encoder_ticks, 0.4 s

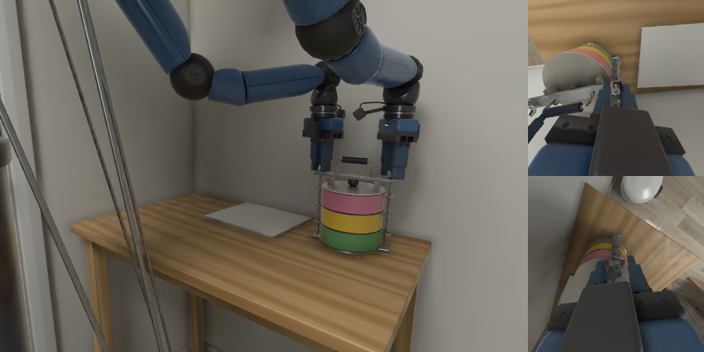R joints -12 39 52 0 -92 43, 639 -99 194, -2 0 -100, -53 -85 1, 41. L joints -18 25 75 0 -100 -160, 562 56 193, 0 0 -100, -3 100 0, 21. Torso joints 845. Base. Camera -35 -505 317, 58 79 -19, 81 -59 2
1915,2490,2639,2051,1002,2542,41,1840,2337,2898,2050,908,226,21,845,0,0,2048

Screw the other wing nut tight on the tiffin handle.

1916,2490,2640,2051,1001,2544,42,1840,2337,2897,2050,907,216,42,845,0,0,2048
